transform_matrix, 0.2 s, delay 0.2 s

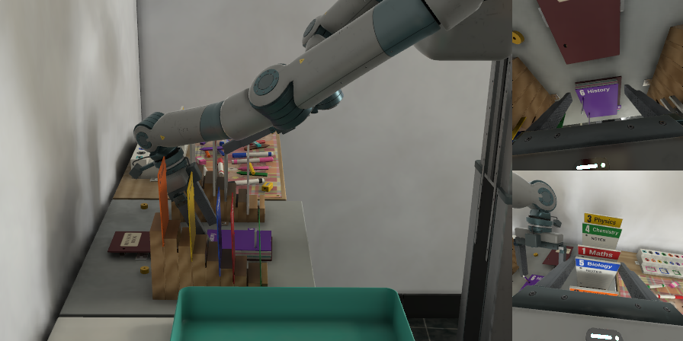R 521 -189 197, 88 -1 -47, -1 -100 0, 104. L 562 5 44, -45 2 -90, -4 -100 -1, 128. Base. Camera 477 1567 760, -1 -94 -34, -100 1 1
right matrix: 0.475 -0.007 0.880 0.521 -0.004 -1.000 -0.006 -0.189 0.880 -0.001 -0.475 0.197; gripper: 0.104
left matrix: 0.895 -0.037 -0.445 0.562 -0.030 -0.999 0.022 0.005 -0.446 -0.007 -0.895 0.044; gripper: 0.128
base: 0.000 0.000 0.000

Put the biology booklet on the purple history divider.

right matrix: 0.475 -0.007 0.880 0.521 -0.004 -1.000 -0.006 -0.190 0.880 -0.001 -0.475 0.240; gripper: 0.096
left matrix: 0.932 -0.036 -0.361 0.559 -0.032 -0.999 0.017 0.006 -0.362 -0.004 -0.932 0.104
